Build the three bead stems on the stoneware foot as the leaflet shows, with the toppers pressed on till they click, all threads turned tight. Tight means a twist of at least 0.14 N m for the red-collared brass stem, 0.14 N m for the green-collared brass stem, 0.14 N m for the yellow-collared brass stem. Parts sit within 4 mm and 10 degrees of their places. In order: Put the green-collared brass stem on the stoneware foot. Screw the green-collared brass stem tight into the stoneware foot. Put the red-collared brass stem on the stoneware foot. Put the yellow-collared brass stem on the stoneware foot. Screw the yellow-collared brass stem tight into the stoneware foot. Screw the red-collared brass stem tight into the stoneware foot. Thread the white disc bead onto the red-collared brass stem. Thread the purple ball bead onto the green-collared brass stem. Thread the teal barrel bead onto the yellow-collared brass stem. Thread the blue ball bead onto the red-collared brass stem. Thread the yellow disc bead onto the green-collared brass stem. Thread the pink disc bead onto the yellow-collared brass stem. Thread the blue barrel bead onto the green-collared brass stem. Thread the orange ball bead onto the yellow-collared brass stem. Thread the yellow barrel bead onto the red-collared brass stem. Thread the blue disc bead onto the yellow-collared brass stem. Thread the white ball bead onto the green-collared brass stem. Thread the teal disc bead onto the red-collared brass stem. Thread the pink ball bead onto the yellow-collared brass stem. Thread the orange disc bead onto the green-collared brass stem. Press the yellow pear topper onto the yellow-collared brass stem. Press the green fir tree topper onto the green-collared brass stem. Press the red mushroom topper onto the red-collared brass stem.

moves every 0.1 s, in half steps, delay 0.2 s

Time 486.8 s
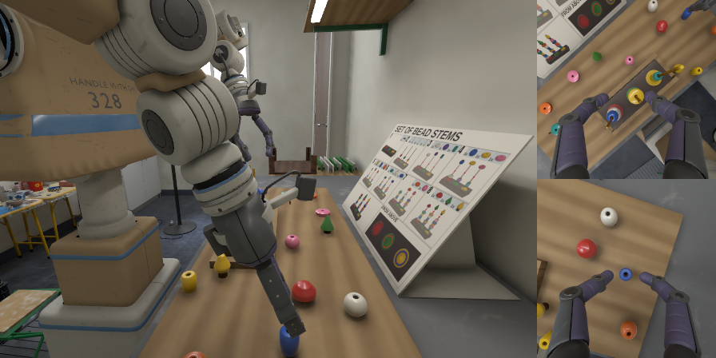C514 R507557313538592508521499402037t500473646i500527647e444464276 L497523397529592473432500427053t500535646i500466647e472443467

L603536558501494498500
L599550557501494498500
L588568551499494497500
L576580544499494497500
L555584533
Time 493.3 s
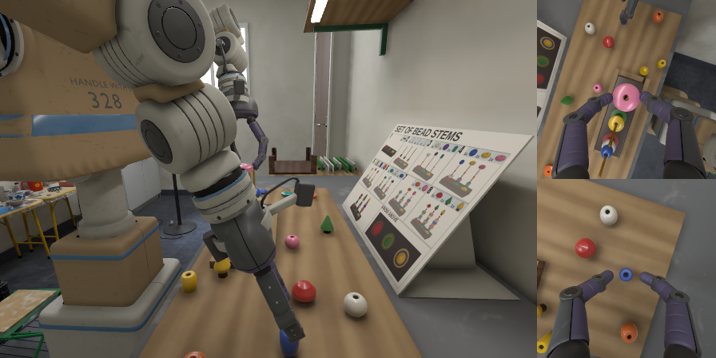C514 R507560313539592508521500402037t500473646i500527647e444465276 L488526372511592463404500471037t500527646i500473647e470446451

R497530501 L496570503
R499518502t500506500i500495500 L499576502
R498508504t500506500i500495500 L497566501499500497500
R498502504t500506500i500495500 L496548503t500496499i500506499
Rt500506500i500495500 L496530503t500499500i500502500
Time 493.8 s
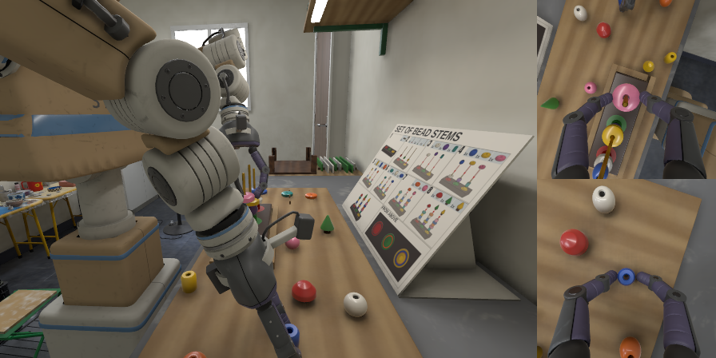C514 R507568313538592508521500402026t500479646i500522647e446471277 L488543372511592463404500471037t500527646i500473647e472455449

R497498501t500503499i500496499 L499516502t500501500i500499500
Rt500506497i500490496 L499510502t500503500i500497500
R497496501t500509496i500485494 L498502504t500505500i500495500
R498480504t500510496i500485494 L498480517t500507500i500494500
R497458510t500511496i500485495 L498458538500498500500i500496500
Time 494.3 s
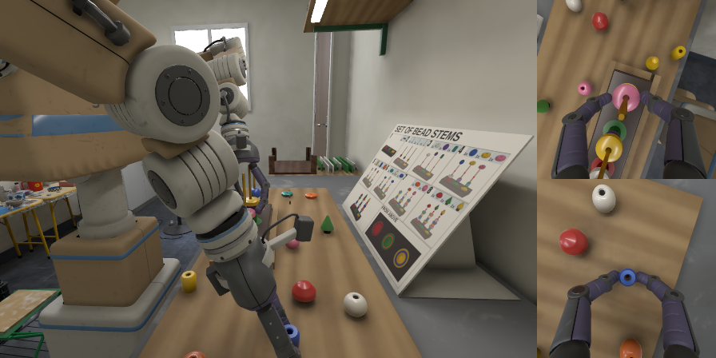C514 R506569313539592508521500402020t500483646i500519646e446471277 L488549372512592463404500471042t500529646i500471647e473461448

R493430526500496500500 L500452572500492500500t500503500
R489412542500494500500 L502460603500486500500
R484402564500490500500 L503472624499478502500
R481406583500486500500e520440531 L503484632499472502500t500501500i500499500e497478609
R479414595499482502500 L502494634502466501500
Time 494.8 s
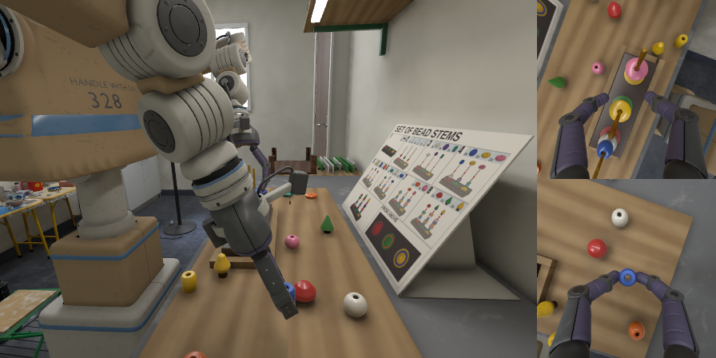C514 R505554319539592510524500403019t500483646i500519646e445465277 L489541388515592463407501464052t500535646i500466647e475454461

R476422602499482502500 L503502632502462501500
R474432606500482500500 L502508630502462501500
R475438611500480500500 L502512630502462501500
R475444616500480500500 L503520628502462501500
R472450618499480502500 L503524628500460500500e461520592
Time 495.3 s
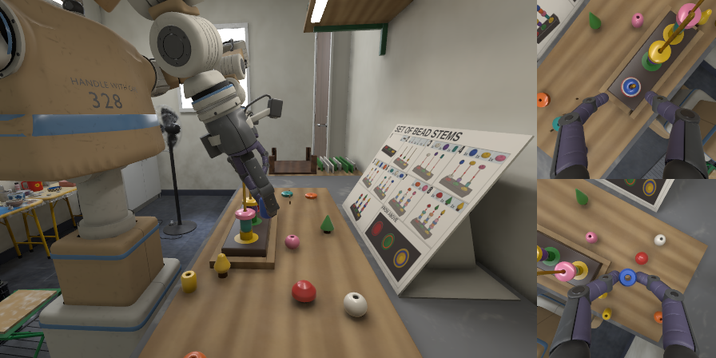C514 R499534344537592515538500408019t500483646i500519646e451450287 L490541423525592469423500436053t500535646i500466647e472451490

R473458617502480501500 L502530625500462500500e454526591
R474464613502480501500 L503532619500464500500e450528582
R476472602502484501500 L503534606502470501500e452534570
R477480592500488500500 L503534594502476501500
R481488576500492500500 L501530575503482499500e454544553
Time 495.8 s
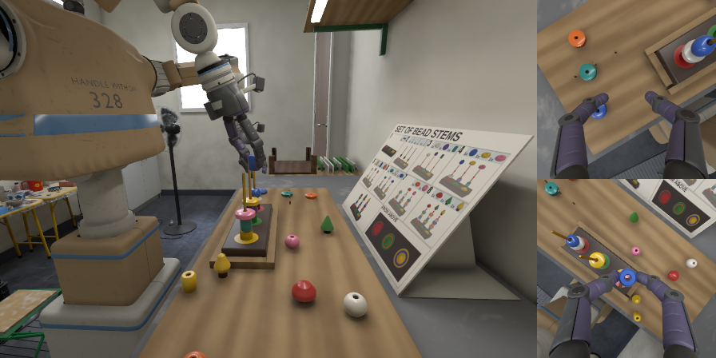C514 R493523375533592521555500416019t500483646i500519646e459440309 L492549456534592479449499414053t500535646i500465647e460457515

R484494560501494498500 L499526558501488498500
R488496544503494499500 L500518543501492498500
R492498528 L499510527
R494500511 L499504511502498501500
L499500502
